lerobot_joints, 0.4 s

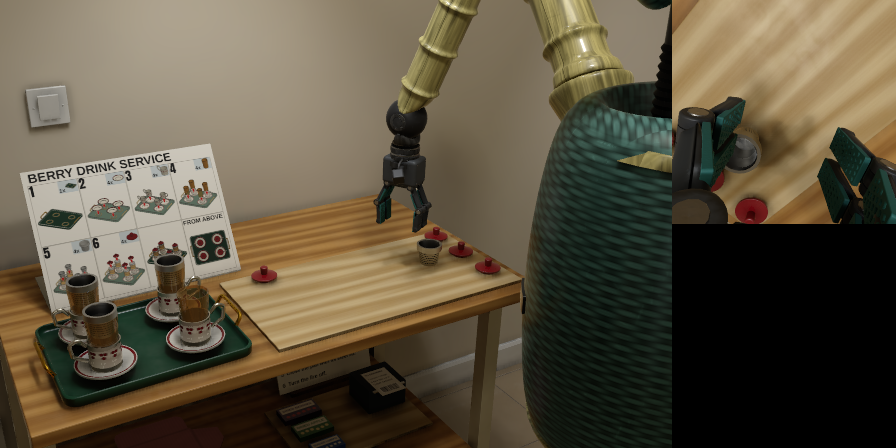R joints 160 32 -38 124 -28 -22 -90, 438 -608 133, 1 1 -100, 94 -35 1, 77. Torso joints 635. Base. Camera 269 997 809, 18 -90 -39, -98 -19 0
{"j1.pos": 160.4, "j2.pos": 32.5, "j3.pos": -38.1, "j4.pos": 124.2, "j5.pos": -28.4, "j6.pos": -22.1, "j7.pos": -90.5, "grip.pos": 68, "t1.pos": 635.1, "forward.pos": 0.0, "left.pos": 0.0, "turn_left.pos": 0.0}

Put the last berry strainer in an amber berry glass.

{"j1.pos": 161.6, "j2.pos": 36.6, "j3.pos": -45.2, "j4.pos": 124.3, "j5.pos": -31.8, "j6.pos": -18.8, "j7.pos": -94.1, "grip.pos": 68, "t1.pos": 635.1, "forward.pos": 0.1, "left.pos": 0.1, "turn_left.pos": 0.0}
